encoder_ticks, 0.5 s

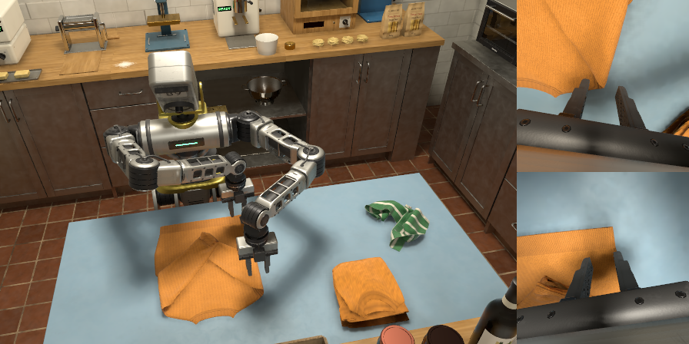R joints 103 -16 -100 99 -80 75 -74, 238 143 879, 0 0 -100, -11 99 0, 32. L joints 92 34 -92 84 -91 88 -129, 519 162 901, 6 0 -100, 0 100 0, 40. Torso joints 347. Base. Camera 1356 33 1932, -78 13 -62, 18 98 -2
3215,1871,911,3176,1139,2903,1203,32,3097,2433,1007,3007,1014,3046,577,40,347,0,0,2048

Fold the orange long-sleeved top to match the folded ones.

3184,1850,864,3161,1108,2869,1282,28,3046,2399,990,2926,1009,3023,529,36,347,0,0,2048
